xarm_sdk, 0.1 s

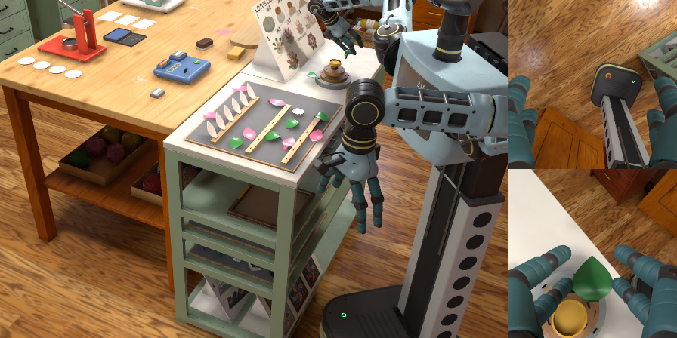R -32 -703 1001, -64 4 -77, -17 97 19, 39, tips 19 -27 131, 19 28 131, -19 28 131, -19 -28 131. L 431 348 1190, 0 0 -100, 24 -97 0, 112, tips 19 66 131, 19 -66 131, -19 -66 131, -19 66 131. Base. Camera 855 1163 1918, -22 -78 -59, -97 25 3
right.set_servo_cartesian([-32.4, -703.3, 1001.4, 166.5, -37.8, -161.8])
right.set_gripper_position(298)
right.move_thumb(18.7, -27.4, 131.4)
right.move_index(18.6, 28.0, 131.3)
right.move_middle(-18.6, 28.1, 131.3)
right.move_ring(-18.6, -27.9, 131.2)
left.set_servo_cartesian([430.5, 348.2, 1189.6, 179.8, 0.1, 14.1])
left.set_gripper_position(850)
left.move_thumb(18.6, 66.1, 131.0)
left.move_index(18.6, -66.1, 131.0)
left.move_middle(-18.6, -66.1, 131.0)
left.move_ring(-18.6, 66.1, 131.0)
base.move(0.0, 0.0, 0.0)

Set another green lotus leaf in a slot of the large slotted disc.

right.set_servo_cartesian([-61.1, -709.2, 972.8, 177.6, -43.2, -179.0])
right.move_thumb(18.7, -27.5, 131.4)
right.move_index(18.6, 27.3, 130.8)
right.move_middle(-18.6, 23.2, 130.3)
right.move_ring(-18.6, -23.2, 130.3)
left.set_servo_cartesian([430.2, 348.0, 1190.0, 179.8, 0.1, 14.1])
base.move(-0.2, -0.1, 0.0)
